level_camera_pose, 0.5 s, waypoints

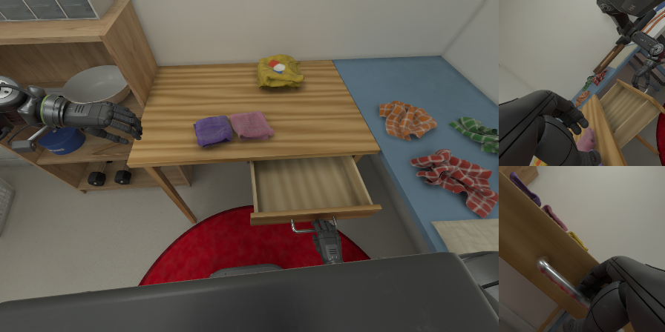R 211 639 161, -4 75 66, -4 -66 75, 33, tips 12 17 104, 18 61 105, 3 62 105, -10 62 102, -23 64 92. L -283 350 304, 42 90 13, -90 43 -4, 31, tips 13 -18 104, 18 -61 105, 3 -61 105, -11 -61 102, -23 -63 91. Base. Head -6 57. Camera 1332, 0 84 54, 100 0 0
R553660290496575566496434575033t500500500i500500500m500500500r500500500l500500500 L429588326542590513410543496031t500500500i500500500m500500500r500500500l500500500 B500500500 E500500

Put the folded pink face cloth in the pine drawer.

R553656287495575566495434575033m500501500 L429588326542590512410543496030r500501500 E500499
